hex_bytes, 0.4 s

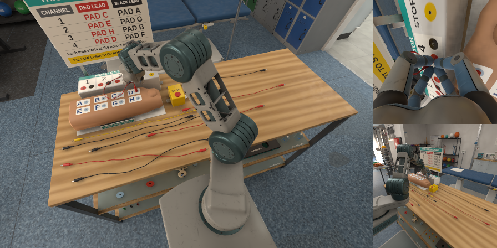R -267 582 680, -29 79 55, -55 33 -76, 8, tips 0 -17 156, 11 0 154, 0 10 153, -15 0 156. Base. Head -18 56. Camera 1526, 0 83 56, 100 0 0

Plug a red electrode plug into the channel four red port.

80B7E47FA800800800FFF800800800800800800800800800800800800800800800800800
